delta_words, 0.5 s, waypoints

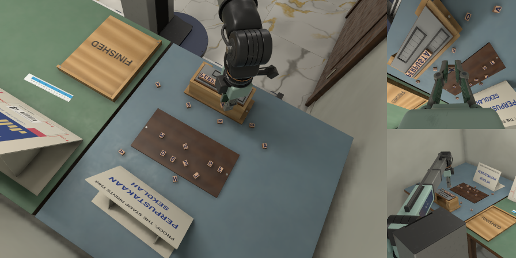R 139 623 336, 0 100 0, 30 0 -96, 15. Camera 743, 7 92 37, 100 -7 0

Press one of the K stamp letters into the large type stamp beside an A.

R right 26 up 8 away 44 cw 41 close 15
